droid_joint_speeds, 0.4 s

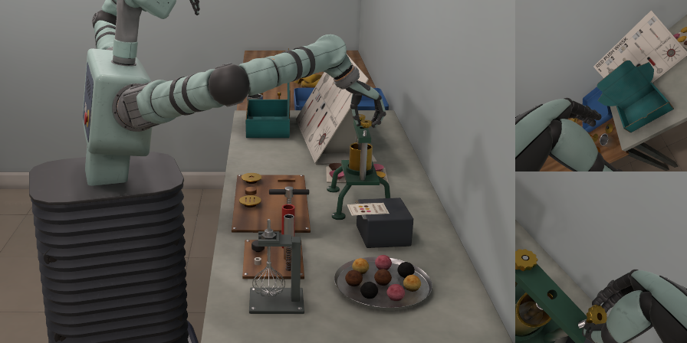R joints 112 85 -91 87 -118 79 -156, 602 -397 241, 0 0 -100, 96 -29 0, 22, tips 12 22 104, 18 56 105, 3 58 105. L joints -29 99 98 112 160 -136 83, 294 398 390, 0 0 -100, -100 0 0, 81, tips 13 10 103, 18 -89 104, 3 -90 105. Torso joints 209. Base. Camera -130 -1968 827, 25 89 -39, 96 -28 -1

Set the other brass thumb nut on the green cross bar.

[-0.02, 0.01, 0.00, 0.04, -0.01, -0.02, 0.04, 0.91, 0.000, 0.000, 0.000, 0.000, 0.000, 0.000, 0.000, 0.000, 0.000, 0.00, 0.00, 0.00, 0.00, 0.00, 0.00, 0.00, 0.00, 0.000, 0.000, 0.000, 0.000, 0.000, 0.000, 0.000, 0.000, 0.000, 0.000, 0.000, 0.000, 0.000]
